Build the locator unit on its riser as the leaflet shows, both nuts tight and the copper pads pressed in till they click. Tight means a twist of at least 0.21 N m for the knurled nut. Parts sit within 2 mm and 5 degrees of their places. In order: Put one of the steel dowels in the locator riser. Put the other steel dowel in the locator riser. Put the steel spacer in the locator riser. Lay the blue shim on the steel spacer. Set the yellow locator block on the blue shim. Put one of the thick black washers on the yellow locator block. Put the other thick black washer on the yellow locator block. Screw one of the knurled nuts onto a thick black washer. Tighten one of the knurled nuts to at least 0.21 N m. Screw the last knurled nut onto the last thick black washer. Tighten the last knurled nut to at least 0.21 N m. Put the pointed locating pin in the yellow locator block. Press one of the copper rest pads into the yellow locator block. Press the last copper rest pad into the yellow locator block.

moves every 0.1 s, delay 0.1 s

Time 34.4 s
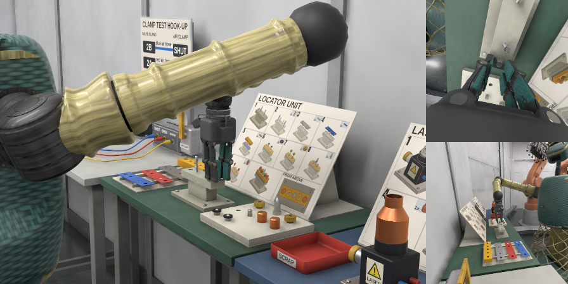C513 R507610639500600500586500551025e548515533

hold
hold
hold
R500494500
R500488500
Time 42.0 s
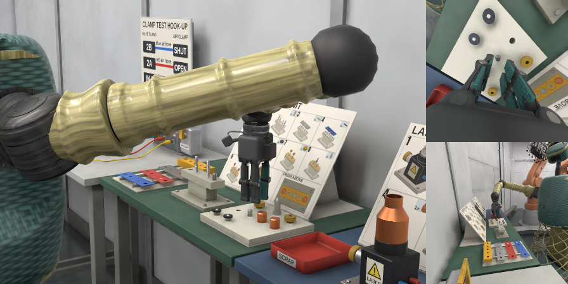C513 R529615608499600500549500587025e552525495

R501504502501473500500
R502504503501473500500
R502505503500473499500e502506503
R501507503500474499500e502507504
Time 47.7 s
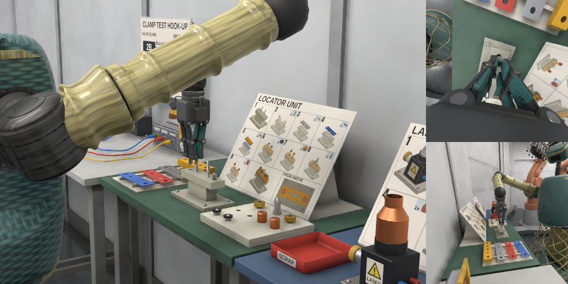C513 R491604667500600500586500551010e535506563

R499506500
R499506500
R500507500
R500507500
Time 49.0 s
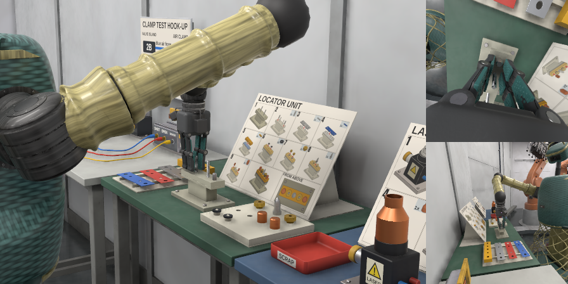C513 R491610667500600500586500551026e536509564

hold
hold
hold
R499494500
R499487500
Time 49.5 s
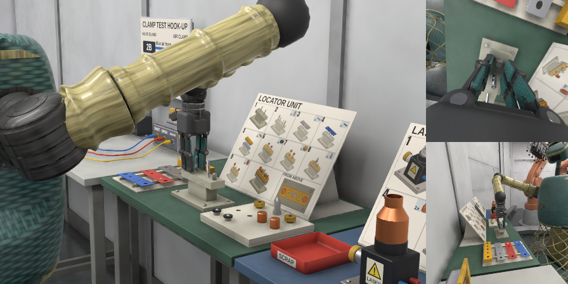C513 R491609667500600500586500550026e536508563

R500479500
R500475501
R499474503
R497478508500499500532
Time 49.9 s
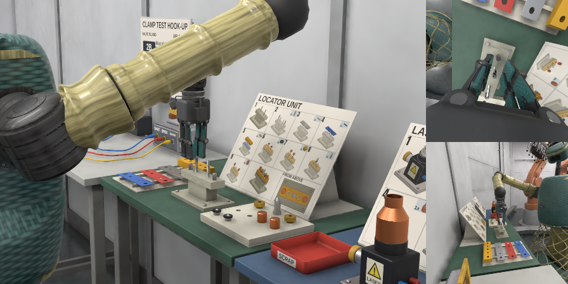C513 R491599667500600501586500550026e534504561

R492489523
R488502538
R486511546499501500500
R486514547
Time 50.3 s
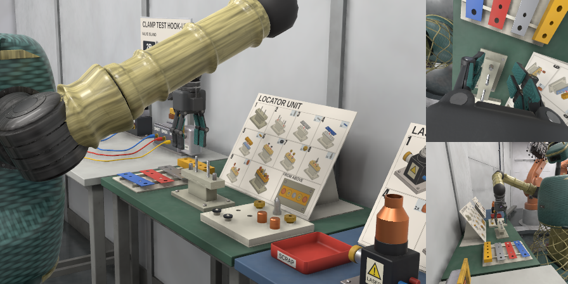C513 R487598682500600500586500551058e529506574

R485515546
R485517546
R486518545
R486518543
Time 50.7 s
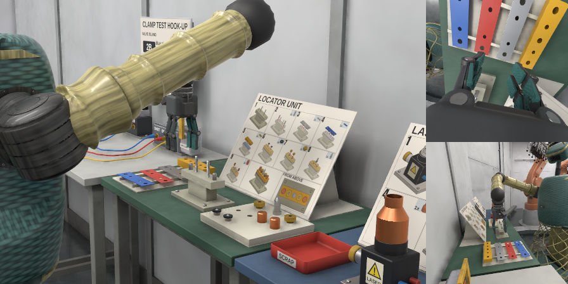C513 R481605702500600499586501550058e519514593

R488517537
R490515530
R494511519
R497508511
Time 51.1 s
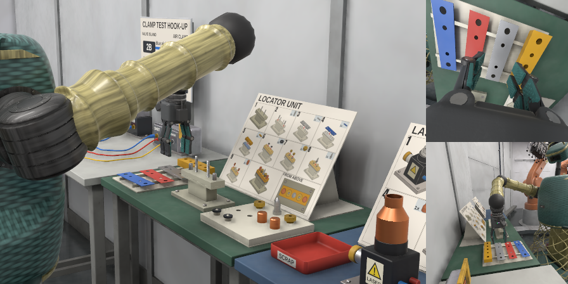C513 R477612715500600499586501550058e511522605

R499504504
hold
hold
hold
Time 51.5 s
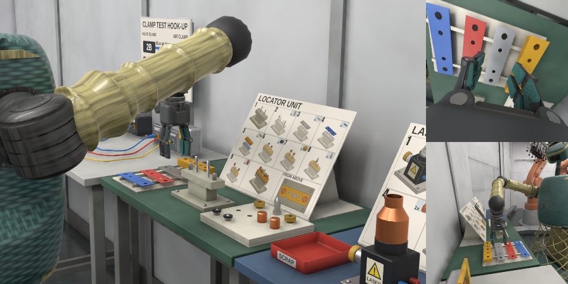C513 R476613716500600500586500550058e510522606

hold
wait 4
R500505500
R500511499
R501518498
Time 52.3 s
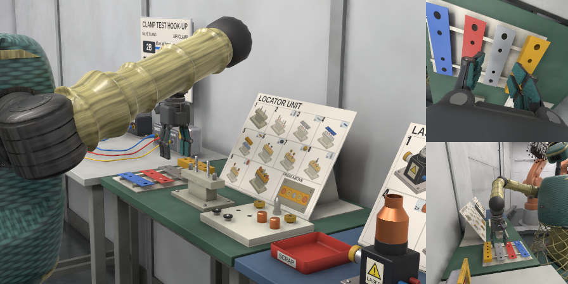C513 R476615716500600500586500550058e511524606

R501523498500499500500
R501523499
R500518500
R499510500
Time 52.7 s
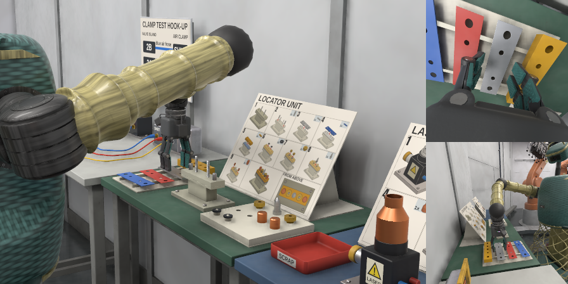C513 R477624715500600500586500551058e511529607

R499505499
hold
R500501500
R500500500500500500478
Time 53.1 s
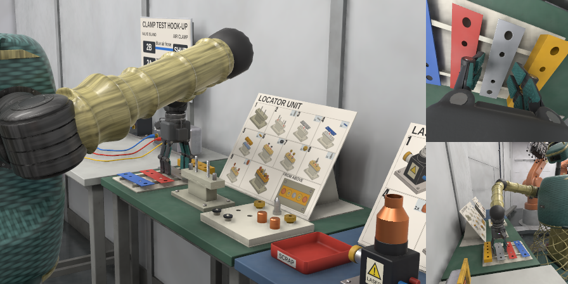C513 R477626715500600500586500551058e511529607

R500500500
hold
hold
hold
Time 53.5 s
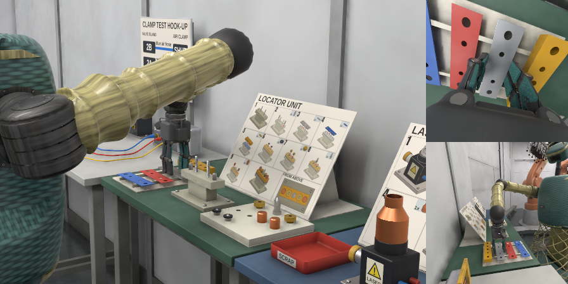C513 R477626715500600500586500551043e511529607

hold
R500494500500500500490
R500486499
R501473496
R502462492
R506457482
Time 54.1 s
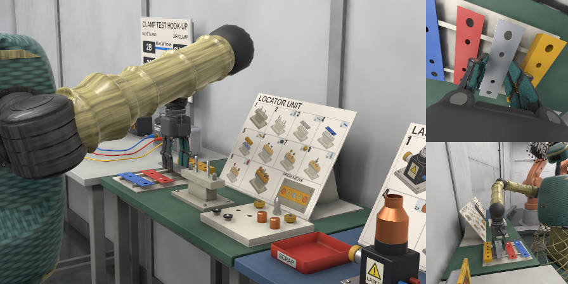C513 R477618714500600500586500551043e513523604

R510459472
R514465463
R516471458
R516478455e522477459
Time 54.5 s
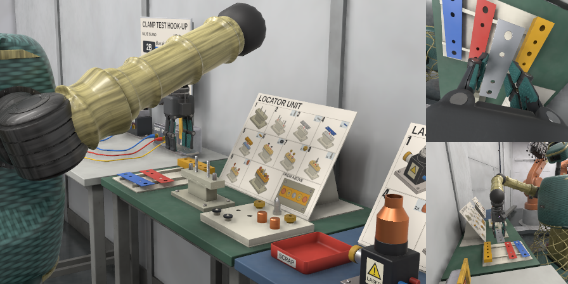C513 R482602701500600501586499551043e521511589

R517483453e521479457
R517487451
R518491451
R518495451
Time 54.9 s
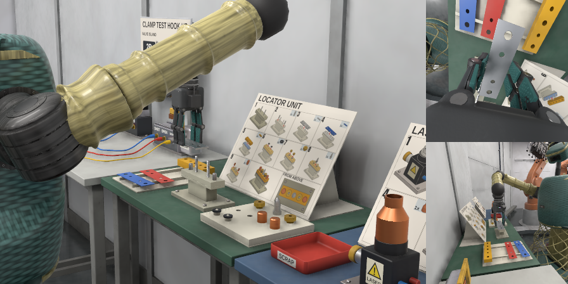C513 R489595680500600501586499551043e531504569

R517498452
R515502457
R513506466
R508508479
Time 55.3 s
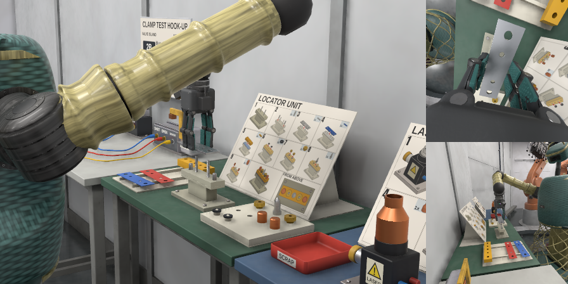C513 R496595661500600501586500551043e538502552

R503507489
R501504496
R500501499
hold
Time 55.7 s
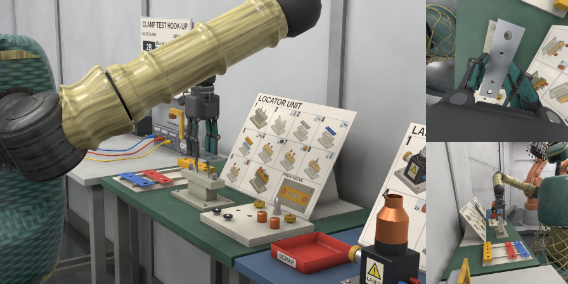C513 R497597656500600500586500551043e539503550

hold
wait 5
R500502500
R500504500
R499505500
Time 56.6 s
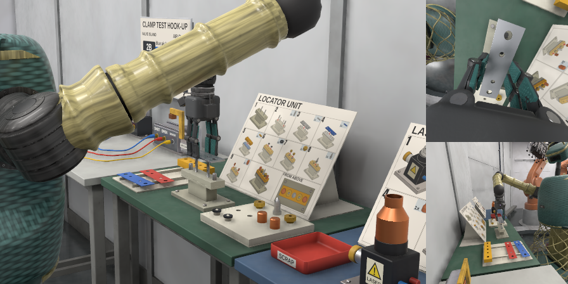C513 R497599656500600500586500551043e539504550

R499504500
R500503500
R500503500
hold
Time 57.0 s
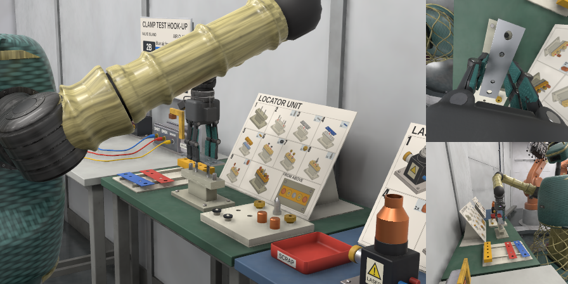C513 R497601656500600500586500551043e539504550

hold
hold
hold
R500504500
R499509500
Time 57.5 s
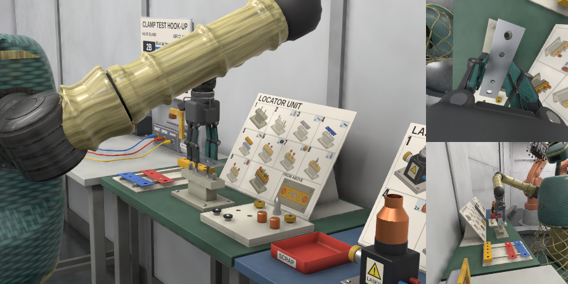C513 R497601656500600500586500551043e539505551

R499515500
R500517501
R500516501
R500511500
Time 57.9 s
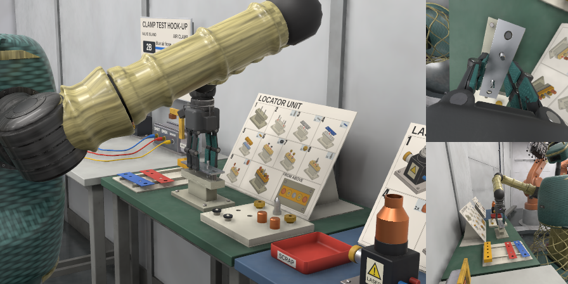C513 R497608656500600500586500551043e540508553

R500506499
R499503500
R499502500
hold
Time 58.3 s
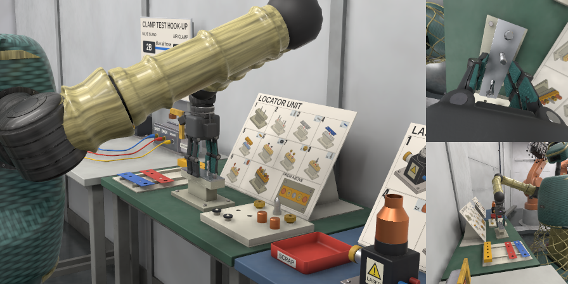C513 R497611656500600500586500551043e540509553

R500501500
hold
R500501500500500500514
hold
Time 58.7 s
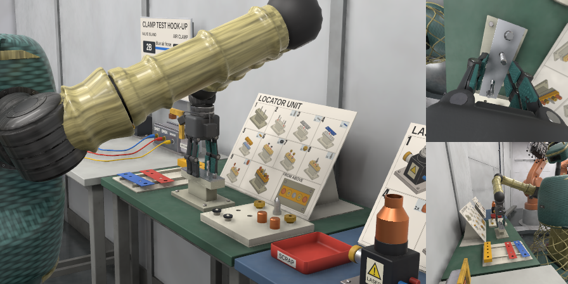C513 R497611656500600500586500551048e540509553

hold
R500499500
hold
hold
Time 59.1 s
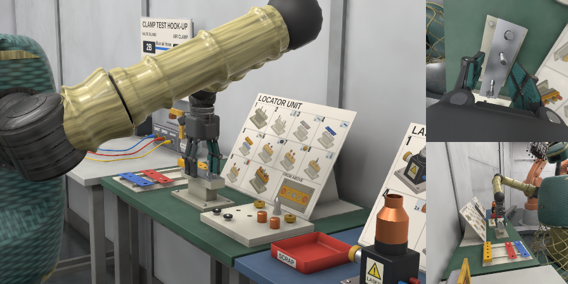C513 R497611656500600500586500551058e540509553

hold
R499493500
R499486500
R500479500
R500474500
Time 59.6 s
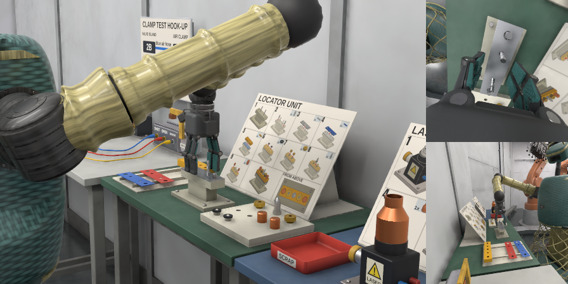C513 R497607656500600500586500551058e540506552

R498471502
R494473505
R481482515500499500500
R468494525
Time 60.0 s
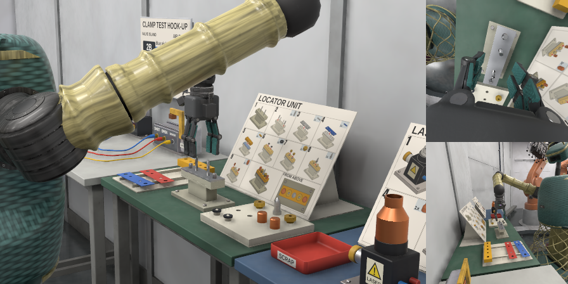C513 R496595658500600500586500551058e537501553

R461504531500499500500
R459510532500499500500
R460513531500499500500
R460515531500499500500
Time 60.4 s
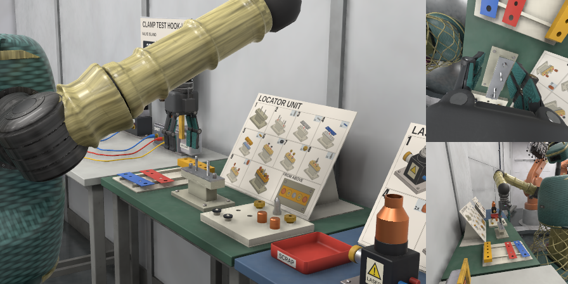C513 R479597672500600500585500553058e528502572

R461516531501498500500
R461518531
R462519530501499500500
R463519529
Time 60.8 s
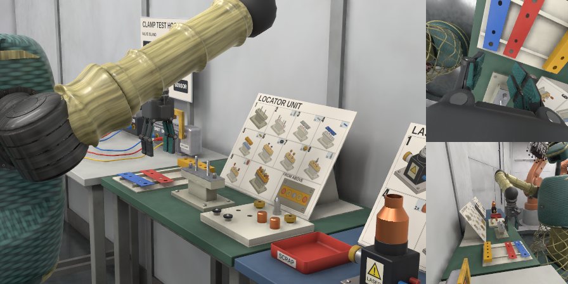C513 R462605685500600500584500554058e517507590

R468518526501499500500
R475516520
R484512513501499500500
R491508507
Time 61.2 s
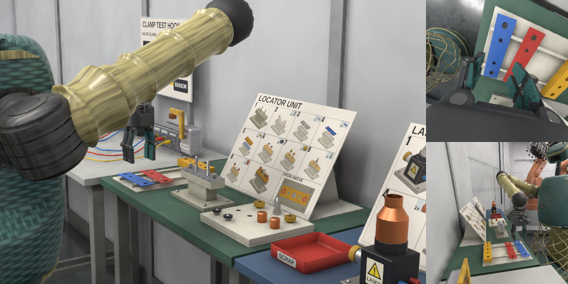C513 R449612696500600500583500556058e509512602

R496504503
hold
hold
hold
hold
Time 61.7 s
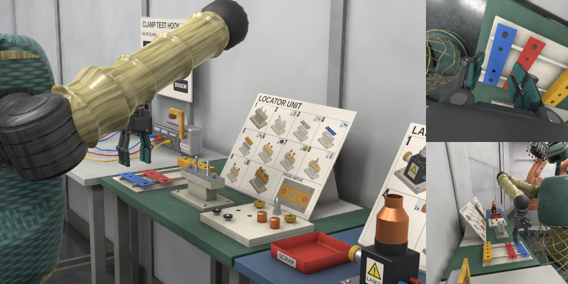C513 R447614697500600501583500556058e508513603

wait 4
R500504500
R500510500
R500517500
R499522500
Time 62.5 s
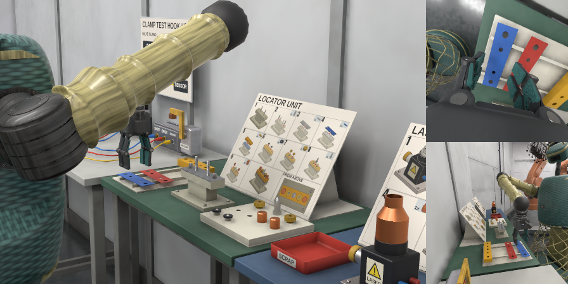C513 R447618697500600501583500556058e508515604

R499521500
R500516500
R500510500
R500505500
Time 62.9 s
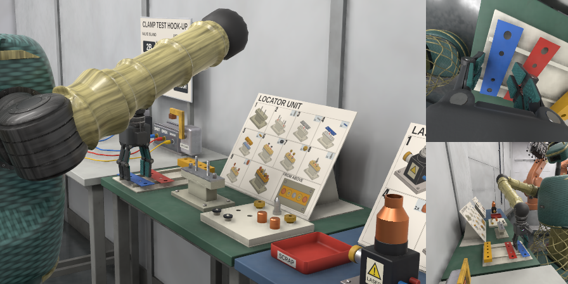C513 R447626697500600500583500556058e508519606

R500502500
hold
R500500500499500500478
hold
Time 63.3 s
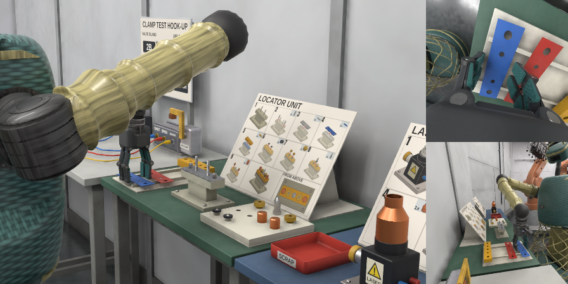C513 R447626697500600500583500556057e508519606

R499499500500500500500
hold
R500499500
hold
R500500500500500500490
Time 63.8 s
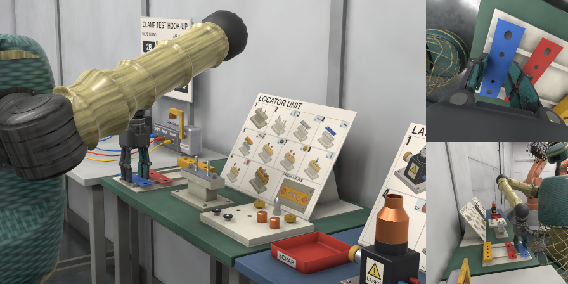C513 R447626697500600500583500556043e508519606

hold
hold
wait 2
R500493500
R501484499
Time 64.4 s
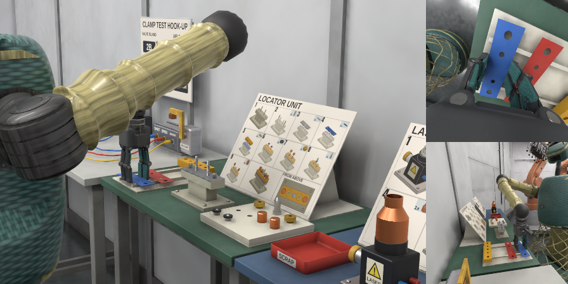C513 R447626697500600500583500556043e508519606

R503472497
R507464494
R516460487
R525461480500501500500
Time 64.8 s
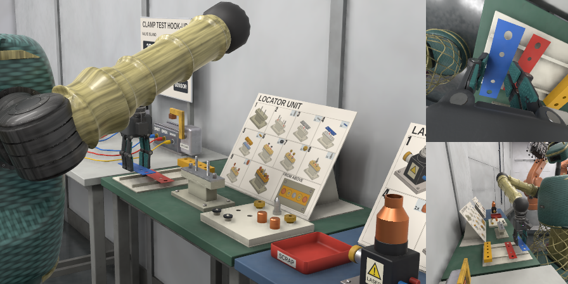C513 R449613695500600500583500556043e511511599

R532466474
R536473471499501500500
R538480470499502500500
R540485469
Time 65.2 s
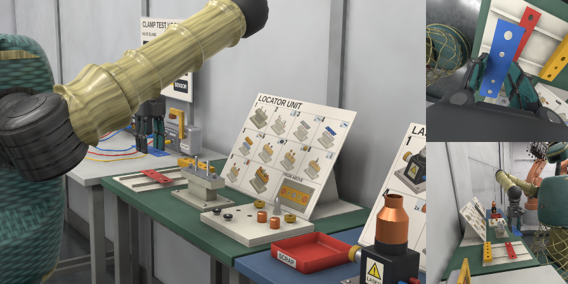C513 R464599684500600501584499555043e522503582

R541488467499501500500
R542491466499501500500
R542496467499502500500
R541499468
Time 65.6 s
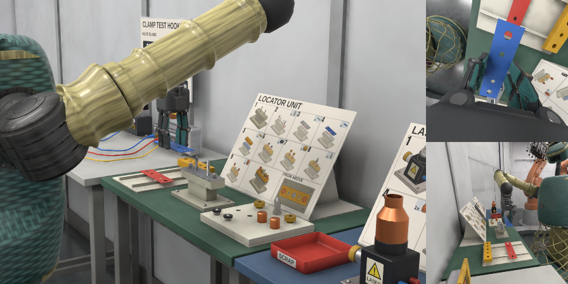C513 R482595669500600501585500553043e533502563

R535503472500501500500
R528506478500501500500
R518508486
R509508493
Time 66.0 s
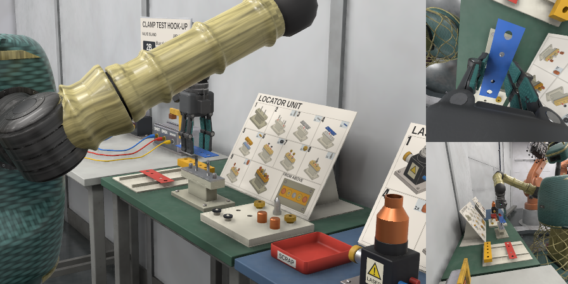C513 R496596657499600501586500551043e539503550

R503505497
hold
R500499500
hold
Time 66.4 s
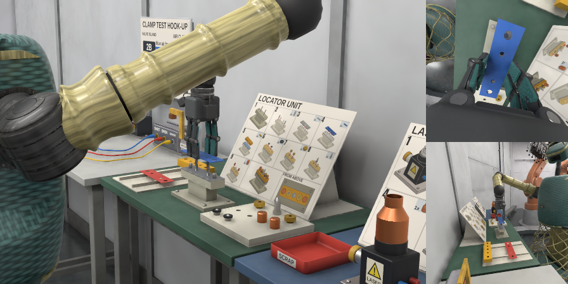C513 R497598656500600500586500551043e539504549

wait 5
R500502500
R500505500499501500500
R500505500
R499504500500500499500
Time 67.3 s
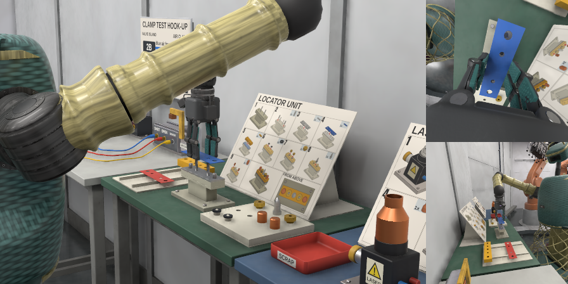C513 R497600656500600499586501551043e539505550

R499504500
R500503500
R500502500
hold
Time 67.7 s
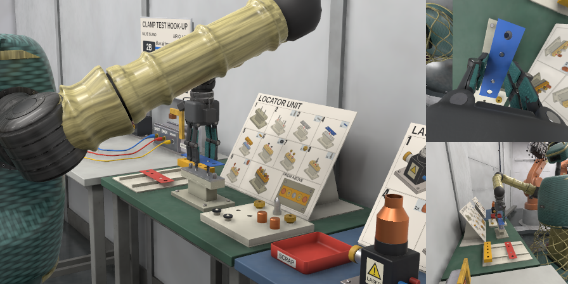C513 R497601656500600500586500551043e539505551

hold
hold
R500504500
R500509500
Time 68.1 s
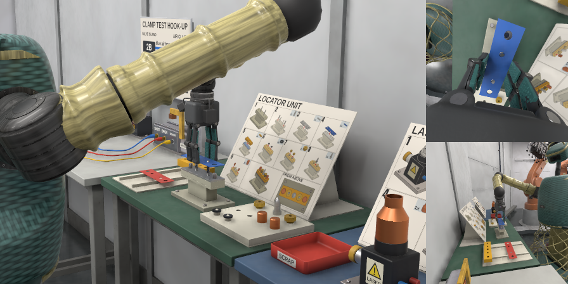C513 R497602656500600500586500551043e539505551

R500514500
R499516501
R499514501
R500509500
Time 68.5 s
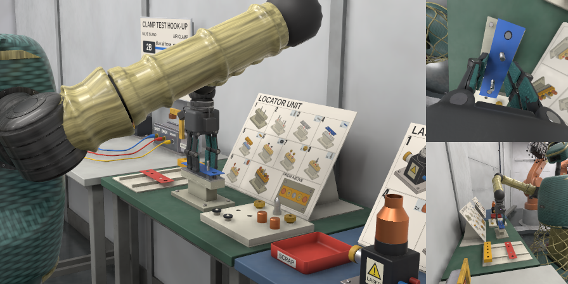C513 R497609656500600500586500551043e540508553

R500505499
R500504499
hold
hold
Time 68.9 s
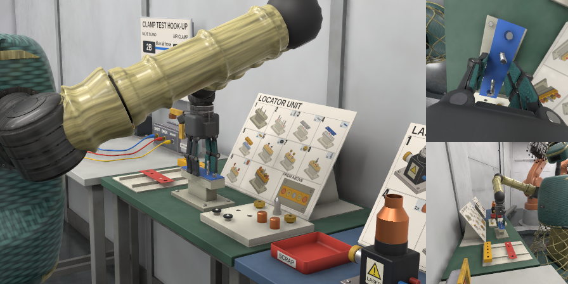C513 R497610656501600500586499551043e540509553

R500501500500500501514
hold
hold
hold
hold
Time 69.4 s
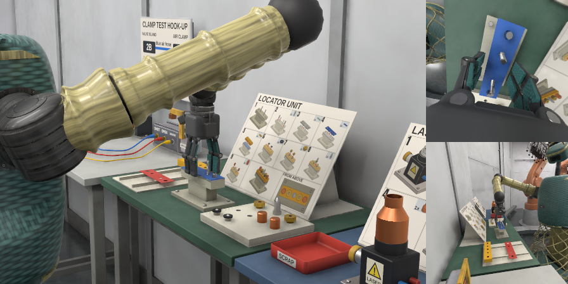C513 R497610656500600500586500551057e541509553

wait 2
R500493500
R500485500
R500478500
R499474501
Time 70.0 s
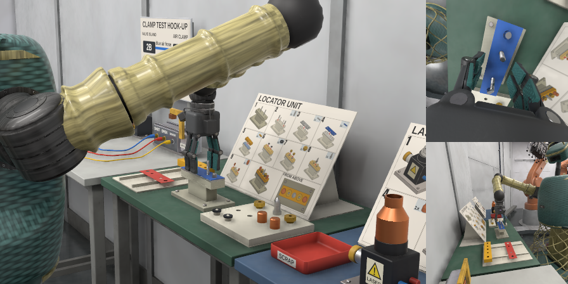C513 R497606656500600500586500551057e540507551

R498474506
R498478514
R497488529
R496497544
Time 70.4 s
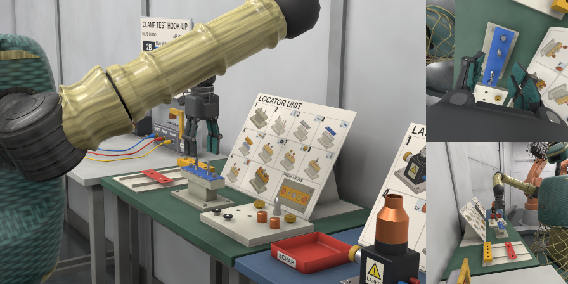C513 R497596661500600500586500551057e537503555

R495504552
R495506553
R495508552
R495510552
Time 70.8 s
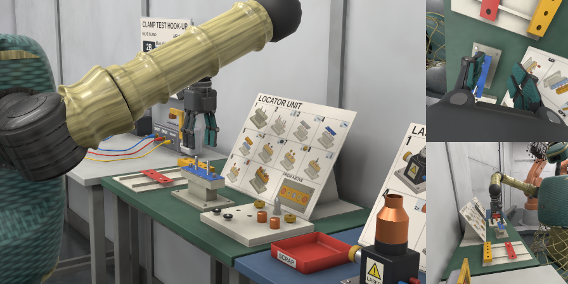C513 R495597683499600499586501551057e529509575

R495511552
R495512552
R495513551
R495515549
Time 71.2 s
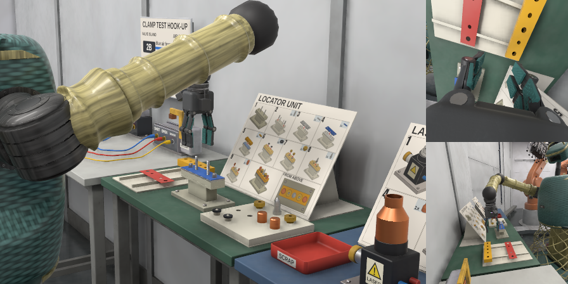C513 R494602706499600499586501551057e519518595

R496516543
R497516534
R499513521
R500510511
